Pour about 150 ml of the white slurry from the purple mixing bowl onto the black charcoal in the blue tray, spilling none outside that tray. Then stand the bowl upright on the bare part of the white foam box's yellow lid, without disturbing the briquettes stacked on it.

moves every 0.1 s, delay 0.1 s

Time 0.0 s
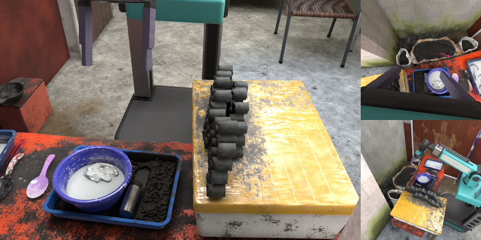C539 R463589400494590457407511535128e469534454

hold
R499502500500502499500
R497506501501505497494
R494512502501511493500
R491517504502517489490
R488522505503522486500
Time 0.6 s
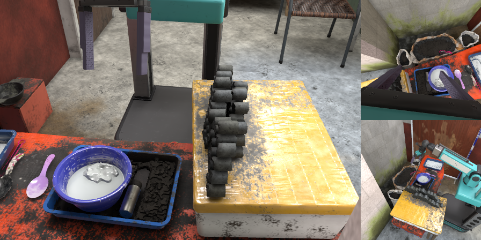C539 R460595401497591459417521552118e466537454

R486526506504525484495
R485527507504527484500
R486527507504528484495
R487526508504528484500
R487526508505527485495
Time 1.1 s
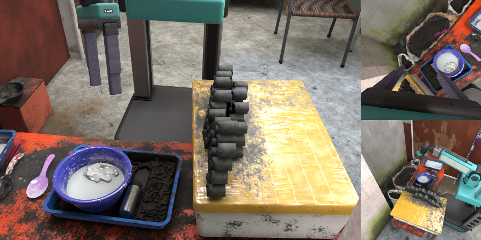C539 R453607404506593464456534583108e455547453

R487525509505527485500
R488524509506527485495
R488524510506528485500
R488523510506528485496
R489523511507528485500
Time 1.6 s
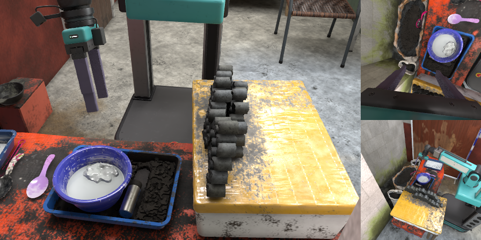C539 R447620409515594469511530595094e444557455

R489522511507527486495
R489522511507527486500
R490522512508528486495
R490521512508528486500
R491520513508527486495
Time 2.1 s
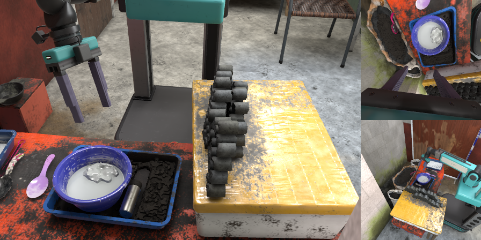C539 R441632415524593471561508578084e435568459

R491519513508527486500
R492519513509527486496
R492519513509527486500
R493519513510527486495
R493517513510527485500
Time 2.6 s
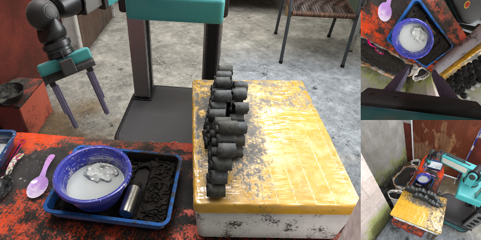C539 R437642422534589471590479539070e426578465

R493517514510527485495
R493516514510526486500
R494516514511526486496
R495515514511526485500
R495515514511526485495
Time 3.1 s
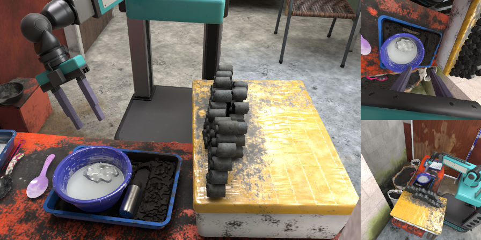C539 R434651430544584468584449483056e418588472

R495514514511526485500
R495514513512526485496
R495513514512525485500
R496512513512525485495
R497512514512525484500
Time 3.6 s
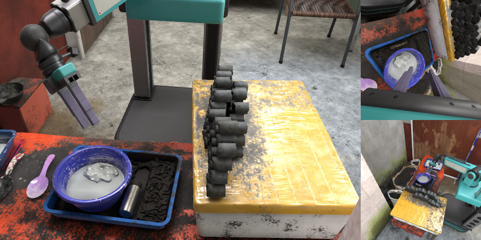C539 R431658437550578463549439438047e412597481

R497512514513525484495
R497515514513524484500
R497519515512523484500
R497527514509518487500
R498536513505510493500
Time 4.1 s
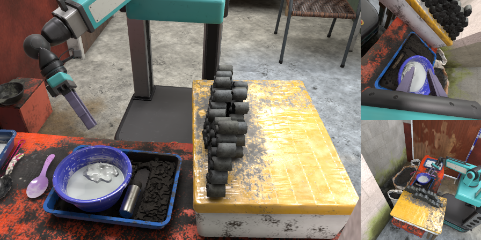C539 R430669445555572457505446416042e409608491

R500535510502504498500
R500526507501501500500
R500514504
hold
R500501501
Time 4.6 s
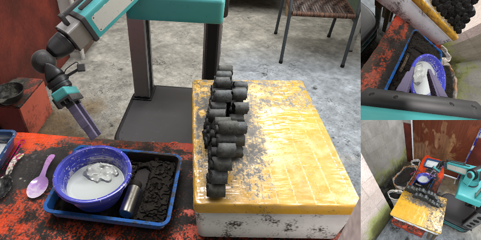C539 R430679448554572456503447416042e408618494

hold
hold
R500504501
R499510502
R498518503
R499524504
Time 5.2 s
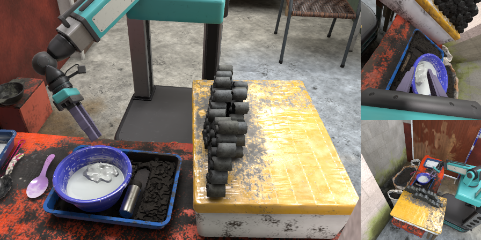C539 R430684449554572457503446416042e408621494

R503527500
R508527495
R510523493
R509517493
R507512495
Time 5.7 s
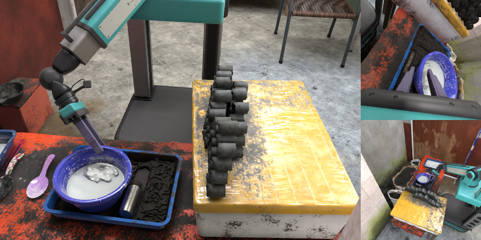C539 R434696446555572457503447416042e410632492

R505509496
hold
R501501499
hold
R500500500500500500460
R500500500500500500460
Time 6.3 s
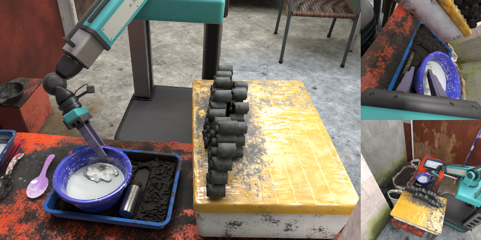C539 R435698445554572457503447416042e411634491

R500500500500500500460
hold
hold
R500500500500500500475
hold
hold
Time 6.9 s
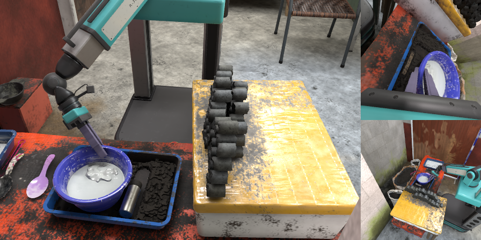C539 R434697445554571456502446416017e411634491

hold
hold
hold
hold
hold
